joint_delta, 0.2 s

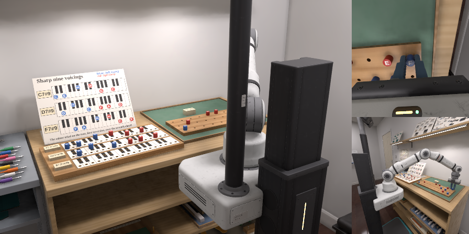R joints 38 56 64 0 61 -37, 607 -420 46, -1 1 -100, -1 -100 -1, 17. Torso joints 495. Base. Camera -757 701 586, 83 -45 -33, -48 -88 -2

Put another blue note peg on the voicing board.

R499484500500515501483 B500500500
